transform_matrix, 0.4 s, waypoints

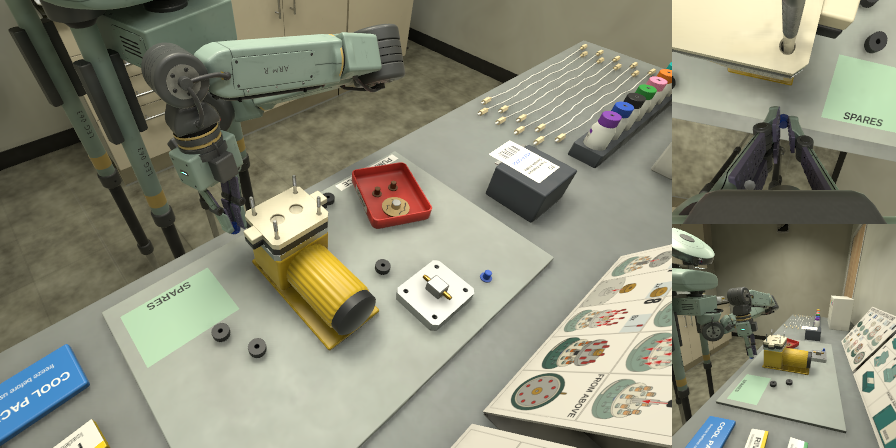R 476 -196 79, 17 -1 -98, -4 -100 0, 9. Base. Camera 879 -473 574, -38 56 -74, 81 58 2
matrix: 0.984 -0.042 0.174 0.476 -0.041 -0.999 -0.005 -0.196 0.174 -0.002 -0.985 0.079; gripper: 0.009
base: 0.000 0.000 0.000

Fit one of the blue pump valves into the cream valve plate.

matrix: 0.949 0.271 0.160 0.503 0.267 -0.962 0.049 -0.186 0.168 -0.004 -0.986 0.202; gripper: 0.006
